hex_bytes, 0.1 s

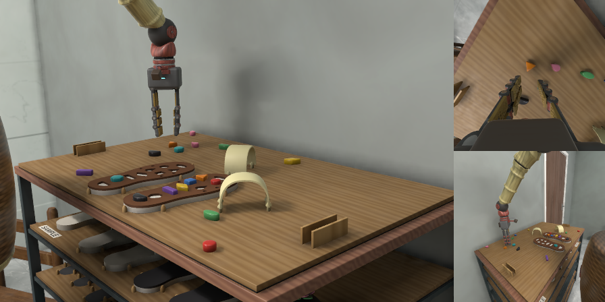R -183 293 1512, 0 100 -1, 99 0 -12, 38. Base. Camera 369, -1 24 97, 100 3 0

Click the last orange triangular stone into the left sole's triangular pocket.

8848108227FF8007CEB59800800800
